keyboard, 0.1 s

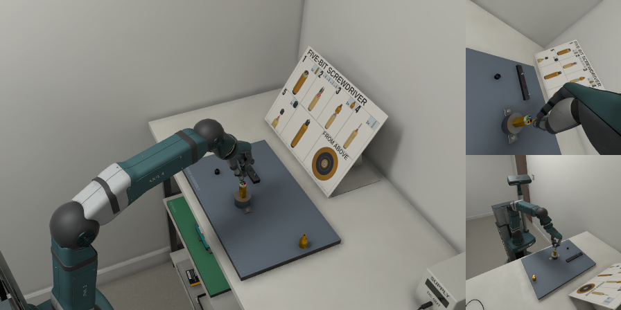R 37 931 955, 18 98 -12, 55 0 84, 0, tips 15 40 125, 16 55 126, 7 44 70. Camera 1068, 1 67 74, 100 -1 0

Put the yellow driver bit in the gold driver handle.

> f2 s1
